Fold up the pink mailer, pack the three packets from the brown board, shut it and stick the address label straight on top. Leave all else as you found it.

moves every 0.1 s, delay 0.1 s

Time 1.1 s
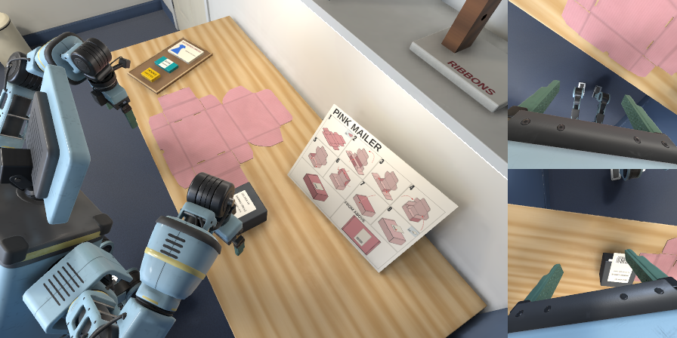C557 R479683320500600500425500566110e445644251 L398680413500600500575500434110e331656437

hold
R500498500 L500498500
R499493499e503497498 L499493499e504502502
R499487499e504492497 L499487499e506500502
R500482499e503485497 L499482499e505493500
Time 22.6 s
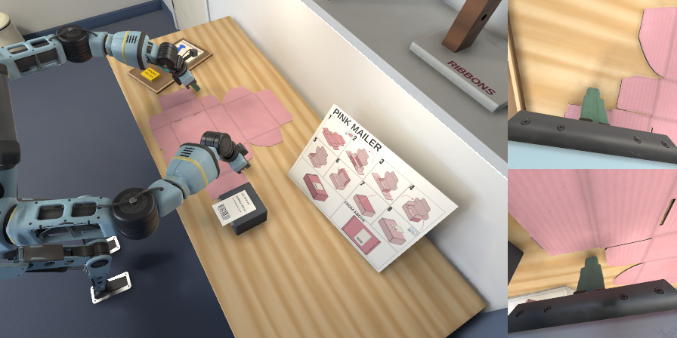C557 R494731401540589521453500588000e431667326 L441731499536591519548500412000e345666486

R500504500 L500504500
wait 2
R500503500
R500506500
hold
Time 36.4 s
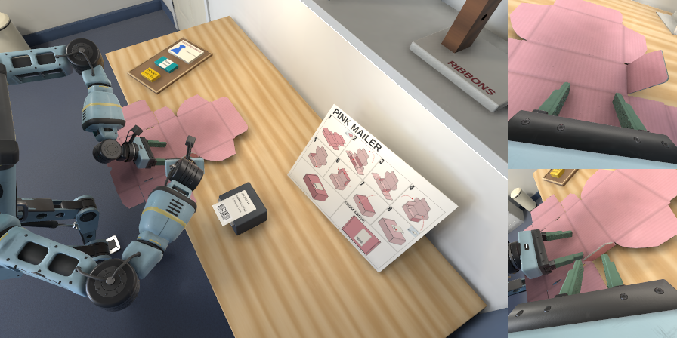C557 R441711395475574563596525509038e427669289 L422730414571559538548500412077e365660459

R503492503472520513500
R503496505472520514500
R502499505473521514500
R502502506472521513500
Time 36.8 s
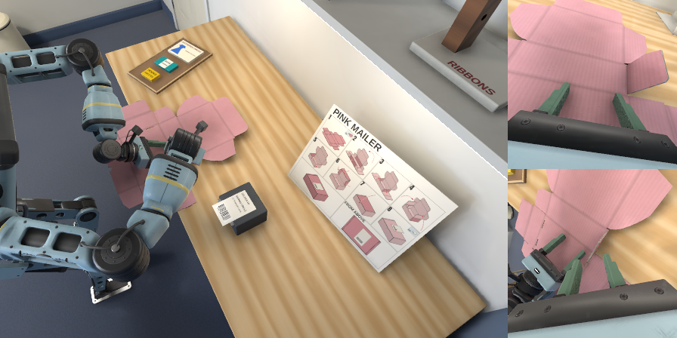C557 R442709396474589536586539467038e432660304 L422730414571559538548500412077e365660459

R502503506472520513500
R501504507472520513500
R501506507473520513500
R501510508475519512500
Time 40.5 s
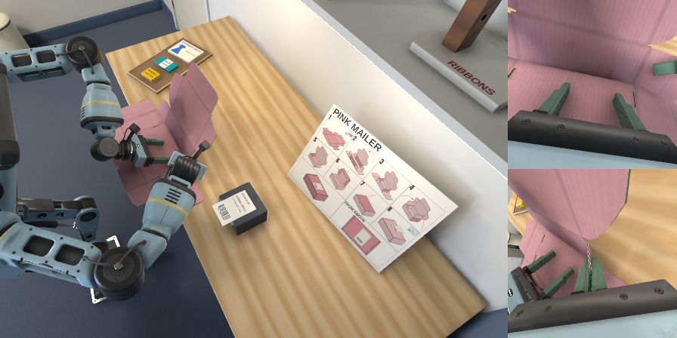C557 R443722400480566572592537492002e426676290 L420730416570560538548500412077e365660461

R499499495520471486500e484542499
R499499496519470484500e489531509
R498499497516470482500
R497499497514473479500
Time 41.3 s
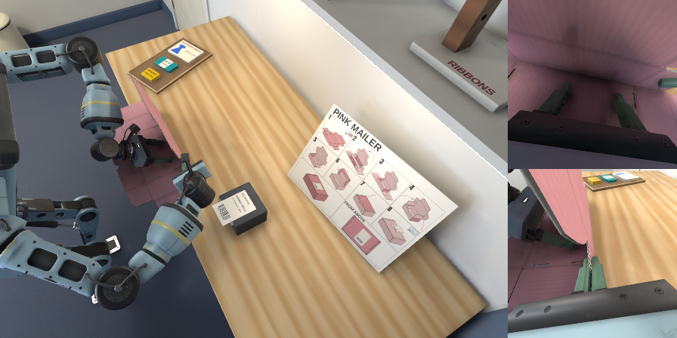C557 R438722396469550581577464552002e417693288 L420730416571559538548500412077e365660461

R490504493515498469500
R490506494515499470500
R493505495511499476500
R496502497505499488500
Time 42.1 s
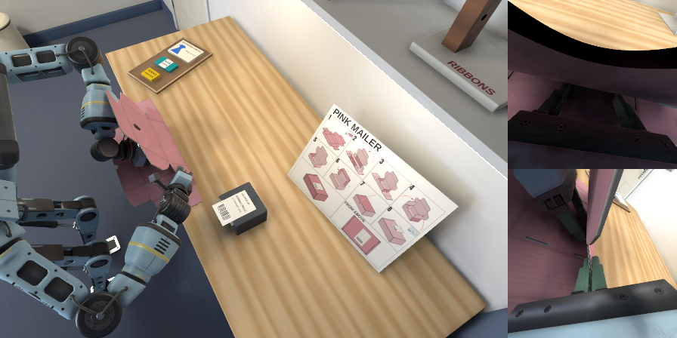C557 R434725394486543589551426544002e408697276 L420730416571559539548500412077e365660461

R493504496503495482500
R496502498501498495500
R502498502495501515500
R508495506489504532500
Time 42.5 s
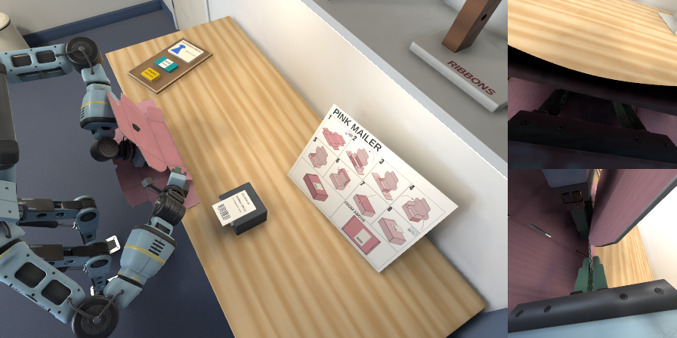C557 R434724393484547587552430548002e409696276 L420730416571559539548500412077e365660461

R515493509485505540500
R518494511483506542500e525490536
R519496512482507540500e523489539
R519498512482510537500
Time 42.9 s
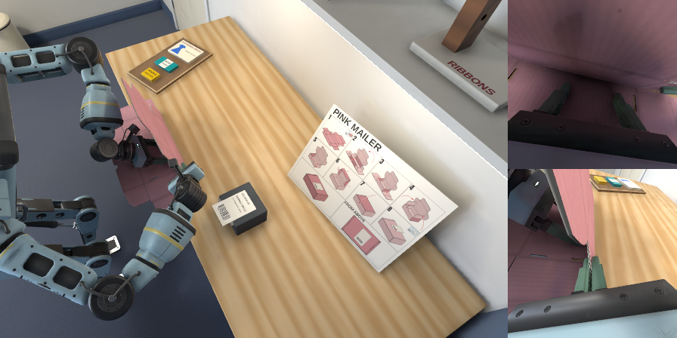C557 R439722396462552577581479555002e419692290 L420730416571559539548500412077e365660461

R516499511482518533500
R512500507481525528500
R509500506480530522500e507482492
R507499505479531518500e509477490
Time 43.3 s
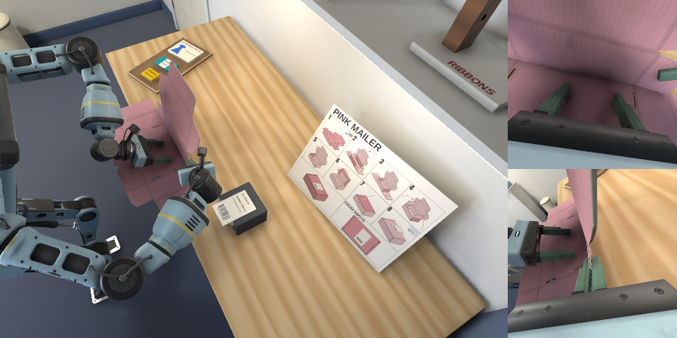C557 R443722399465557574593533518002e422688294 L420730416571559539548500412077e365660461

R506499505478529515500
R506499506476527513500
R505499507475526511500
R504498507474526508500
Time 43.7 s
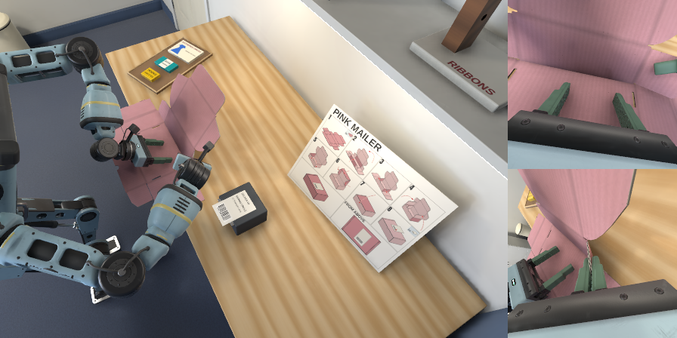C557 R445722401481578560583546467002e427678296 L420730416571559539548500412077e365660461

R503498507477523505532
R503498505486513502500
hold
R502502499499501500500
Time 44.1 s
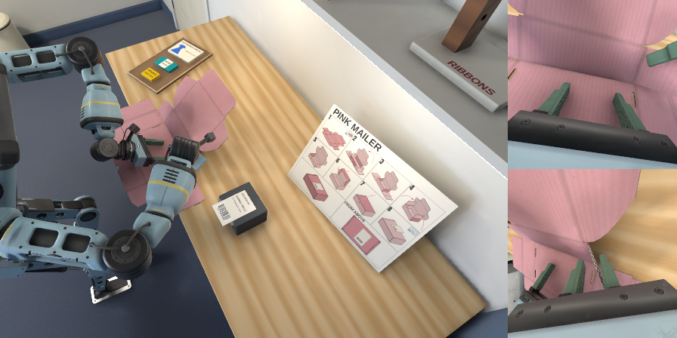C557 R445721403488587548574540446034e430672303 L420730416571559539548500412077e365660461

R501499499499501500500
R501488495495504500500
R501476492492507499500
R501469490492508498500
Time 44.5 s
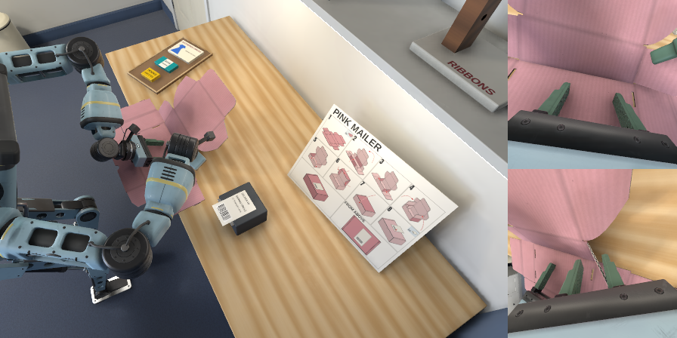C557 R446716401492590543571536440034e431668303 L420730416571559539548500412077e365660461

R501471491493507498500
R501484495
R501496499498501500500
hold
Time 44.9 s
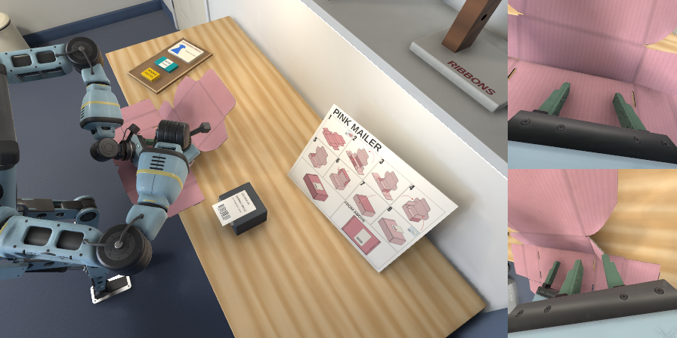C557 R445708398496593537568530433034e431663303 L420730416571559539548500412077e365660461

hold
hold
hold
R511503497507486496466
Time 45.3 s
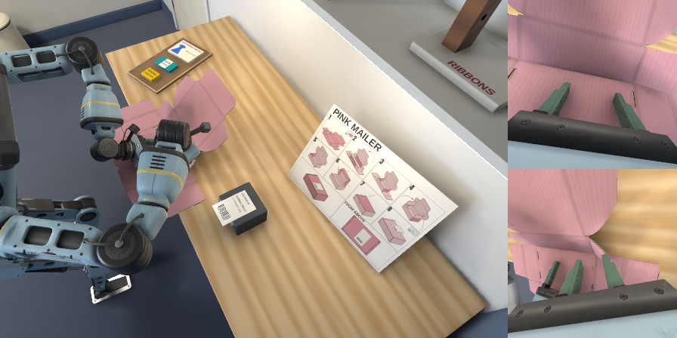C557 R445708398496593537568530433034e431663303 L420730416571559539548500412077e365660461

R520505493515472491500
R523507490518468489500
R521509491517469488500
R515513494516469488500
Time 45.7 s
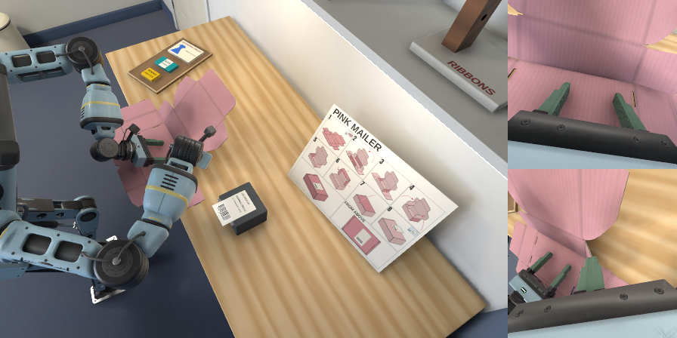C557 R453710395489583555592529475000e429669295 L420730416571559538548500412077e365660461

R510517497517468488500
R506521498517468489500e493528504
R503524498517468489500
R497526500515471489500
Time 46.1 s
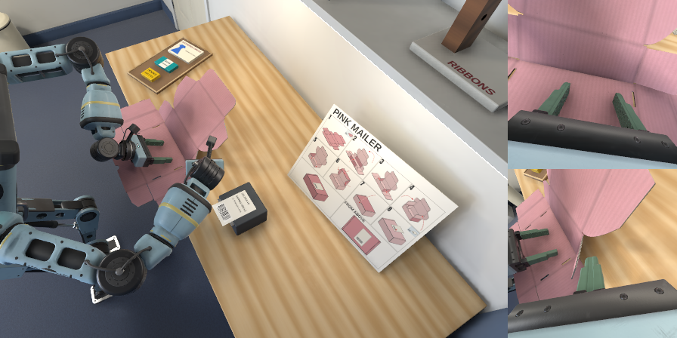C557 R456718393472570566595513527000e426680296 L420730416571559539548500412077e365660461

R490526502512476491500
R482514502510485495500
R477496501509496500500
R473486504508504503500
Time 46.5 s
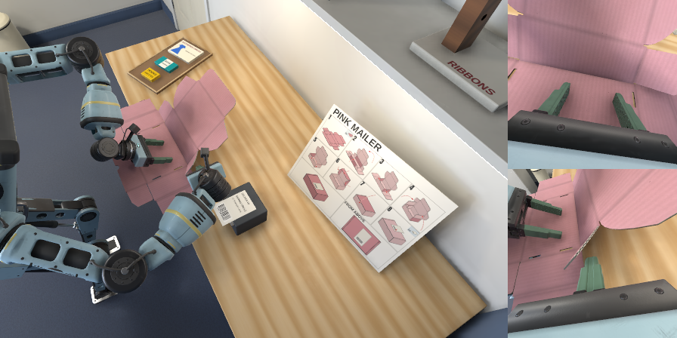C557 R449723394462561569588500548000e423686295 L420730416571559538548500412077e365660461

R470486510508509504500
R471493519507512504500
R475499525505512503500
R482506529503512502500
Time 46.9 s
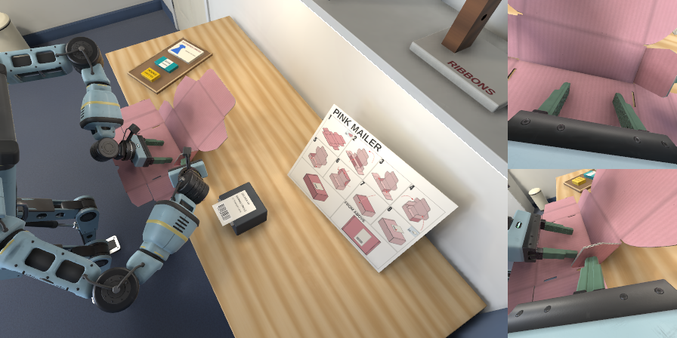C557 R436719402473553581595500532000e420689288 L420730416571559538548500412077e365660461

R489512529502513501500
R497515527501511500500
R504517524500508500500
R506514517
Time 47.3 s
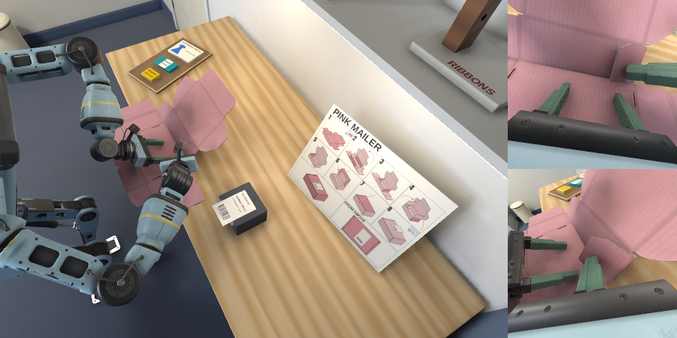C557 R435725412484552584598500518000e420692294 L420730416571559539548500412077e365660461

hold
R500497494500498500500
R496485479500493500500
R504482465499488500500
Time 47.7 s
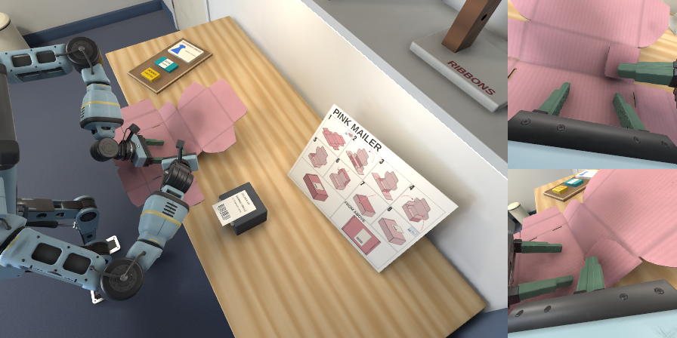C557 R434722408480552583597500524000e420692292 L420730416571559538548500412077e365660461

R518486458497483499500
R520492468498485500500
R511496486
R503499497500498500500
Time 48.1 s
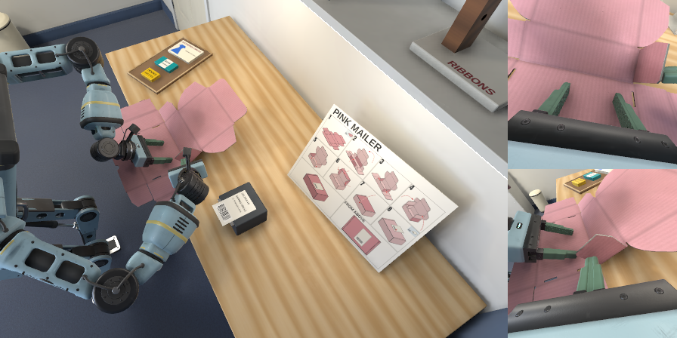C557 R440719397467553578592500539000e420689288 L420730416571559539548500412077e365660461

hold
hold
hold
hold
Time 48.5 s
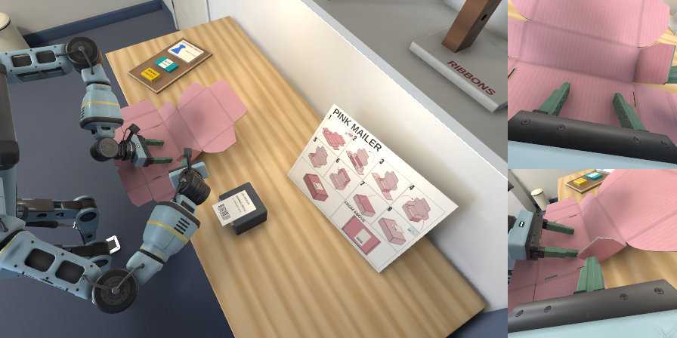C557 R440719397467553578592500539000e420688288 L420730416571559539548500412077e365660461

R498501498 L498510502501500504508
R483503486 L498499502
R467504473 L498488503500500506500
R458505466e482489455 L494485508493499516500
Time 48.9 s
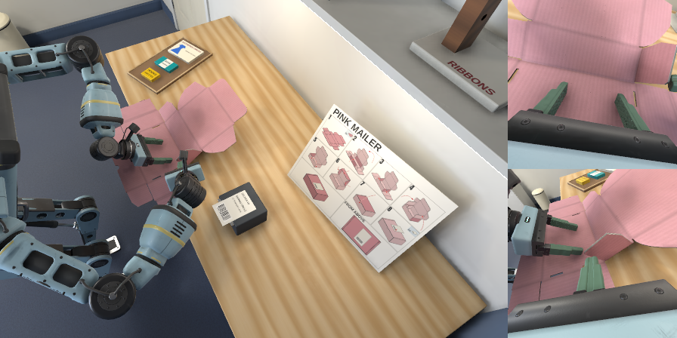C557 R433720392467554578592500539000e417688280 L419728417569562538548501412085e364658462

R455504467501501500500 L486491513486498526500
R454506478505509500500 L483498516483498531500
R454507487510517501500 L484499516483498530500
R463504493510516501500 L488501510487499521500
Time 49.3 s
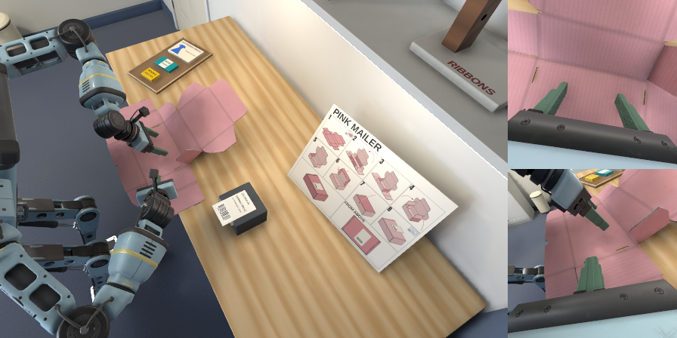C557 R411722381481547586597497523000e407682262 L413725424533592521550502413085e357652474

R476501496507511500500 L493504505493500512500
R483502498506508500500 L496507503496500507500
R483502499505507501500 L497506503496499506500
R482501499505507501500 L497506503497499506500
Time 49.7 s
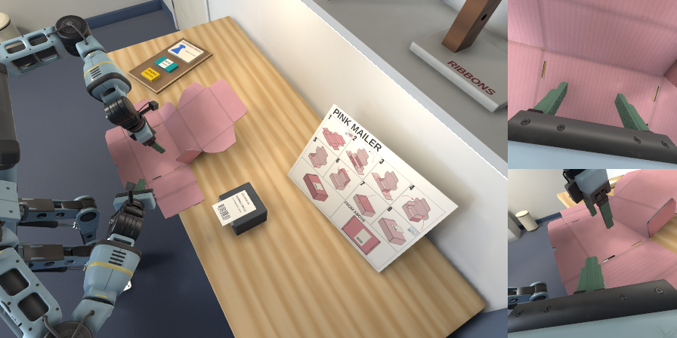C557 R404723380491540591599496511000e402682256 L411728425523596515550502413085e355653477

R482501499505507500500 L497506503497500505500
R482502498505507500500 L498507503497500504500
R483502497504508500500 L499506502
R483503497504508500500 L499505500500500501500
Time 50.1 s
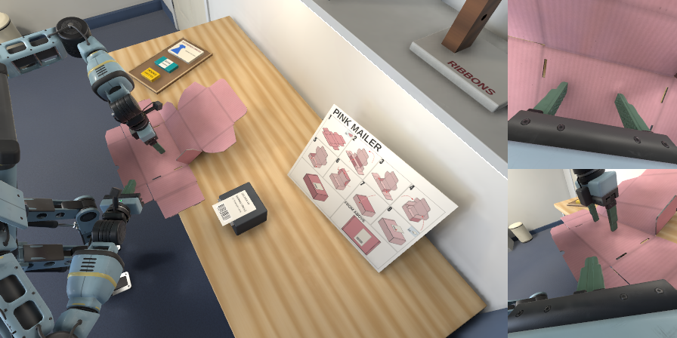C557 R396723380503533594600495499000e390692253 L410730426518598512550501413085e354655478

R483503497505509500500 L499505500
R483503498505509500500e452527496 L500505500
R482503498504509500500 L500505501
R481505498505509500500 L500508501
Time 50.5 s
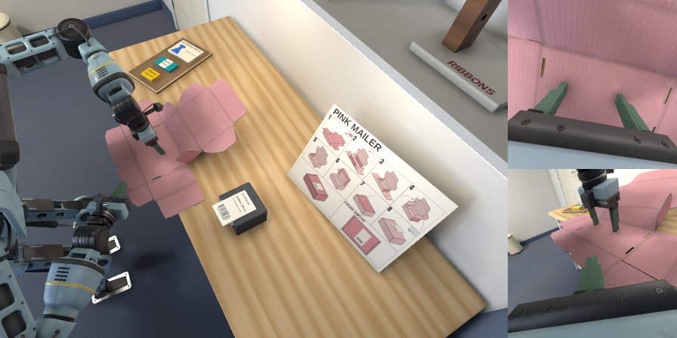C557 R388724379515526595599496485000e369704251 L410731425518598511550501413084e354656478

R477510498507512500500 L500512501
R473515499509516500500 L500516501
R480527505508516500500 L500517501
R493539513507514500500
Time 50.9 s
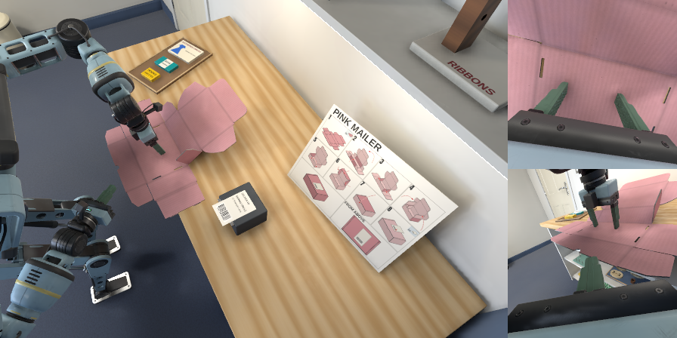C557 R379731379533516593594498467000e333712257 L410731425519598511549500413084e354656478

R508533527505509501500
R520515540502504501500e492532548
R518496533e497523537
R507484516499498500500e493509519
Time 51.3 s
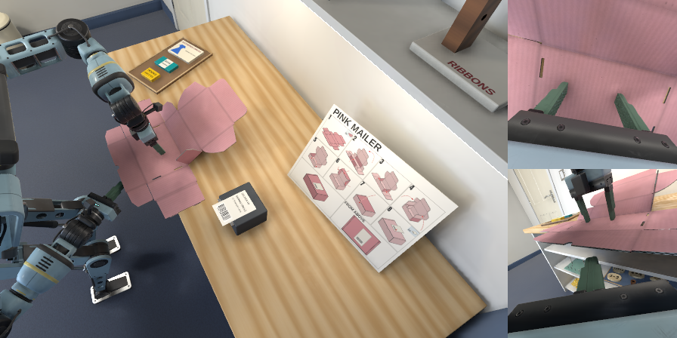C557 R384737392540512591591500459000e327722274 L410731425519598510549500413084e354656478

R501479503499497500500e494501504 L500517501
R502478500500496501500e498500500
R506476502500495501500e506503502
R510475504500494500500e514506503
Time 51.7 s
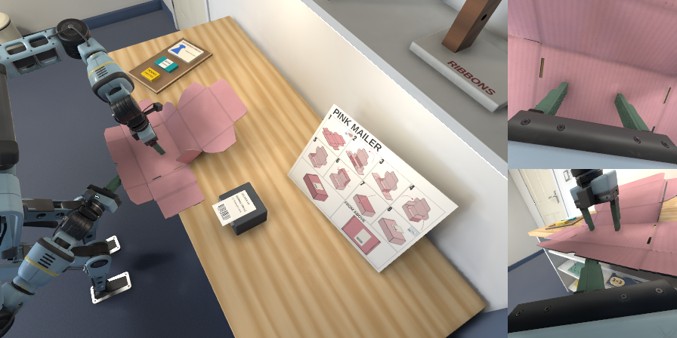C557 R385728393534514593594500466000e326723276 L410731425519598510549500413084e354656478

R515476507501493499500e525509505
R519477510501492500500e536511507
R524482513499491500500
R526488515496491501500
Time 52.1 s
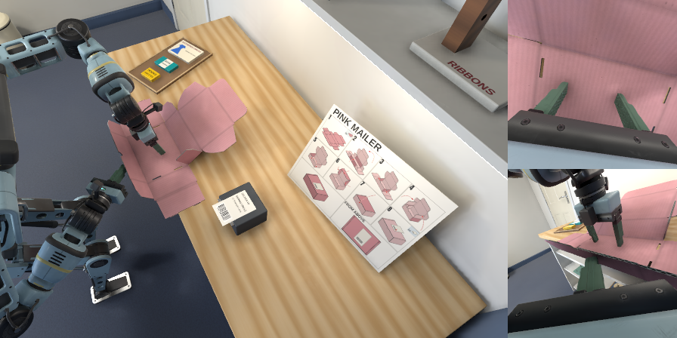C557 R392720397522515596598500478000e341728279 L410731425519598510549500413084e354656478

R527495516489490502500
R526500516482489503500
R524507514479489503500
R522512514479490502500
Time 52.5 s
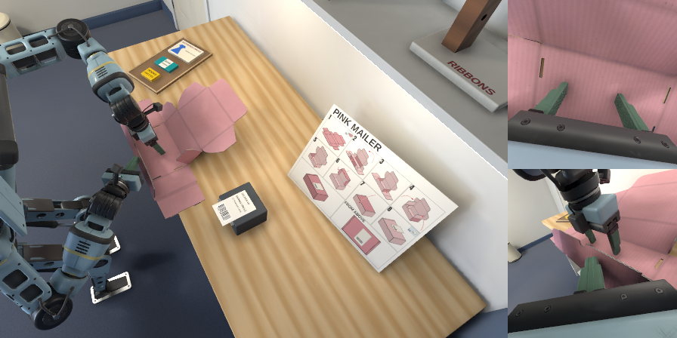C557 R401719402507537593600500493000e365731289 L410731425519598510550500413084e354656478

R520517512481491500500
R517519510482492500500
R513516507487494500500
hold
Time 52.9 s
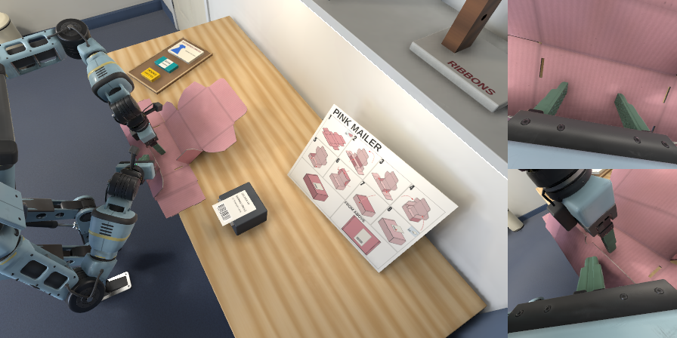C557 R406723405495557582600500506000e382727298 L410731425519598511550500413084e354656478

R500505498507506500500
R488493491522514499500
R476489484528517498500
R470496480526517497500
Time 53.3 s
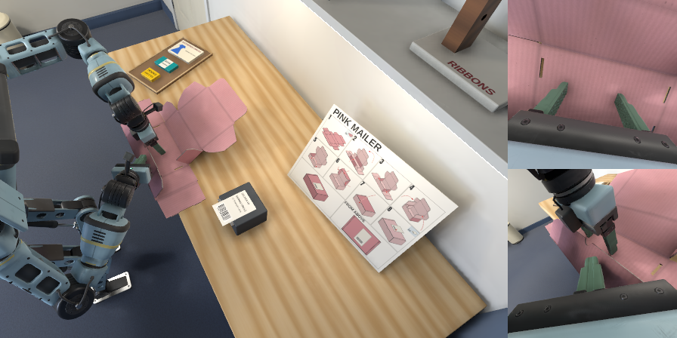C557 R400720402508535593600499492000e363731288 L410731425519598510550500413084e354656478

R468503480523517497500
R477505485515512498500e437488478
R491503492506506499500e471493492
Re493498498
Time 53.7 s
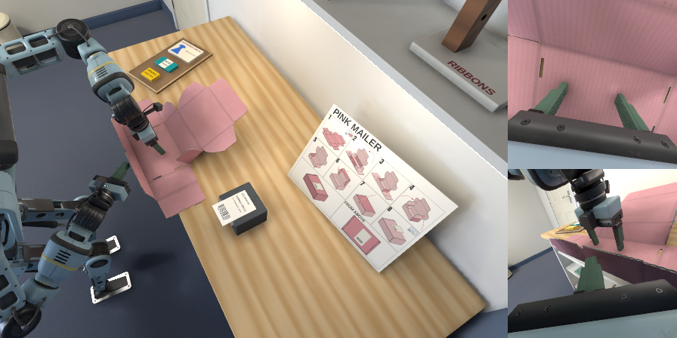C557 R390720396525513596597500475000e338727279 L410731425519598511550500413084e354656478

hold
hold
R504506479496492500500e520489473
R508510459491485499500e540474449
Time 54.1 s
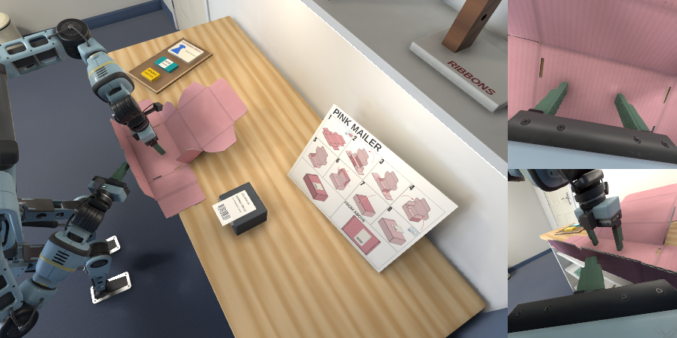C557 R391721393521515597598499479000e341726275 L410731425519598510550500413084e354656478

R511511452489480499500e549465446
R512511457488478499500e553461455
R516511466486474498500e562465471
R519512474484471498500e567473491
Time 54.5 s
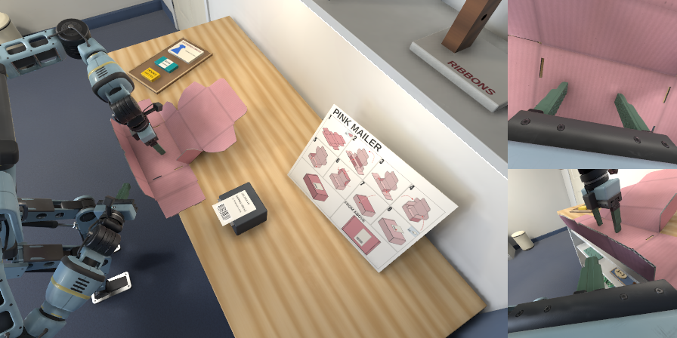C557 R395725375490532594599496512000e363711256 L410731425519598511550500413084e354656478

R521513481483469498500e565483508
R522512486483470498500e559490521
R533499501489480498500
R544485518
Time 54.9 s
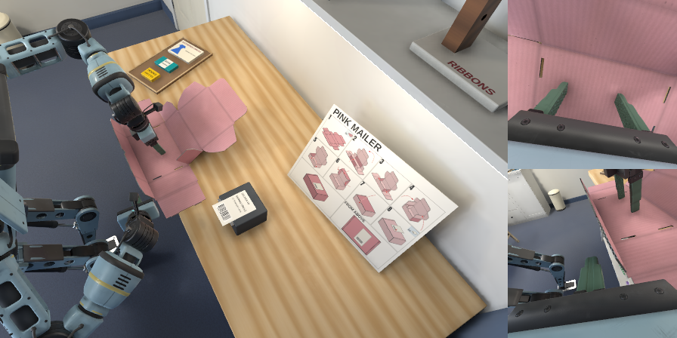C557 R407727370457551575586499550000e388706263 L410731425519598511550500413084e354656478

R537483531499496500500
R521488538499495501500
R504493540499494500500
R493496539500494500500
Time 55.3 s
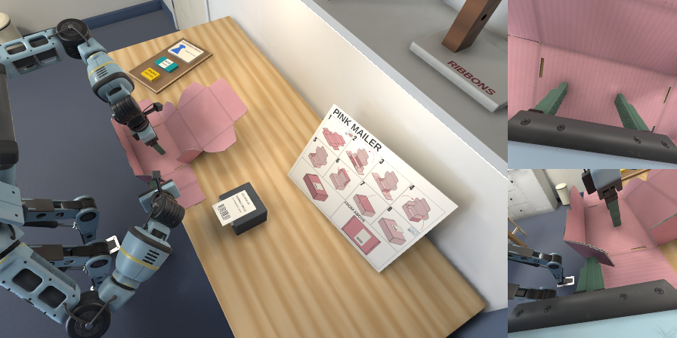C557 R415722383452552571583500556000e401709281 L410731425519598510550500413084e354656478

R483500532501493500500
R476504524500493500500
R471507514500495500500
R471508506500497500500
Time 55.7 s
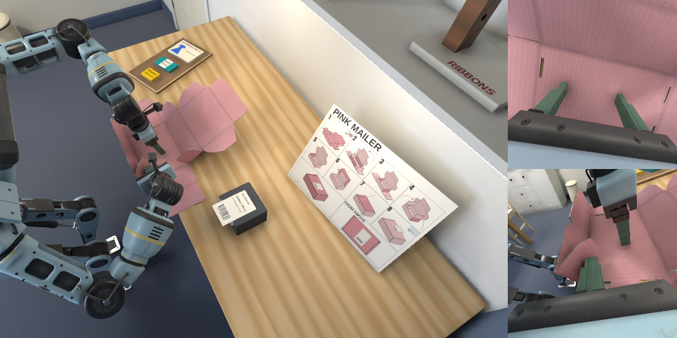C557 R405723394446552566577500564000e402713291 L410731425519598510550500413084e354656478

R481507501
R495503500
R517498498500502501500
R536493494500504501500
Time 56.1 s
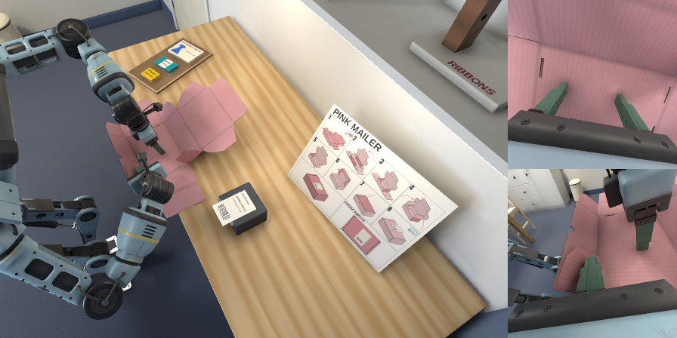C557 R404723393446552566578500563000e401713290 L410731425519598511550500413084e354656478

R541494481500507500500
R534496469501509500540
R524481474504509504540
R517463488507507509540
